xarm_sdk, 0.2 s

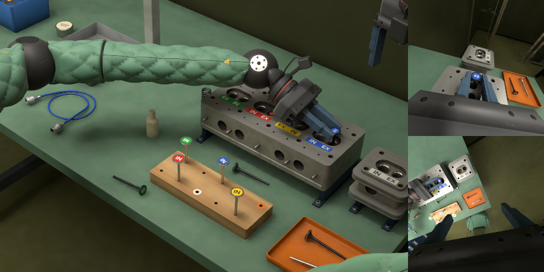R 870 -157 425, 0 0 -100, 0 -100 0, 110. L 966 39 139, 26 -89 -38, -96 -27 -1, 23. Camera 31 -675 1040, 49 60 -63, 78 -62 2
right.set_servo_cartesian([870.3, -157.2, 425.1, 179.9, 0.1, -0.1])
right.set_gripper_position(850)
left.set_servo_cartesian([965.6, 39.2, 138.6, -179.1, -67.6, -74.9])
left.set_gripper_position(175)

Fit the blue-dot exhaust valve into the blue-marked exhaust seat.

right.set_servo_cartesian([870.2, -157.1, 425.3, 179.9, 0.1, 0.0])
left.set_servo_cartesian([965.9, 39.1, 133.8, -179.1, -67.6, -74.9])
left.set_gripper_position(0)
